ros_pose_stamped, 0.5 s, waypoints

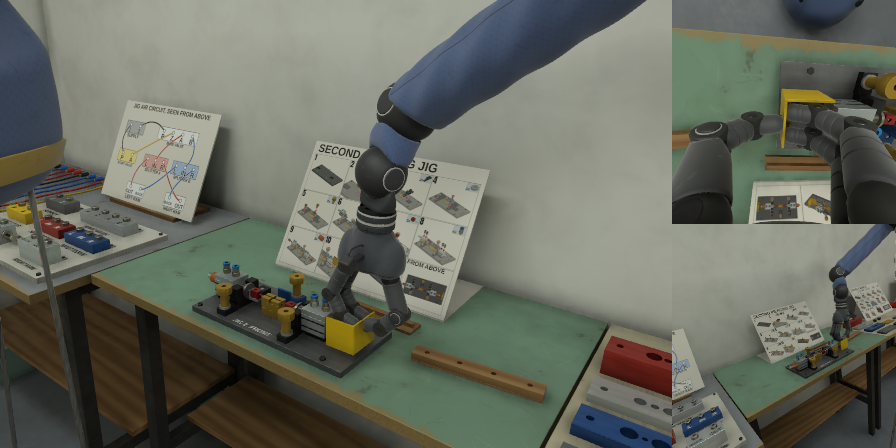R 463 -441 57, 2 6 -100, 35 94 6, 0, tips 0 -11 157, 15 9 159, -15 9 159. Base. Camera -317 -604 521, 91 25 -34, 27 -96 2
pose: {position: {x: 0.4631, y: -0.4409, z: 0.0571}, orientation: {x: 0.177, y: 0.984, z: 0.032, w: 0.003}}
gripper: {position: 0.0000}
thumb: {thumb_x: 0.0000, thumb_y: -0.0112, thumb_z: 0.1574}
index: {index_x: 0.0152, index_y: 0.0095, index_z: 0.1593}
middle: {middle_x: -0.0152, middle_y: 0.0094, middle_z: 0.1592}
base: {forward: 0.0000, left: 0.0000, turn_left: 0.000}

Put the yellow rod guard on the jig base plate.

pose: {position: {x: 0.4626, y: -0.4405, z: 0.0470}, orientation: {x: 0.177, y: 0.984, z: 0.033, w: 0.003}}
thumb: {thumb_x: 0.0000, thumb_y: -0.0046, thumb_z: 0.1536}
index: {index_x: 0.0152, index_y: 0.0041, index_z: 0.1563}
middle: {middle_x: -0.0152, middle_y: 0.0033, middle_z: 0.1561}
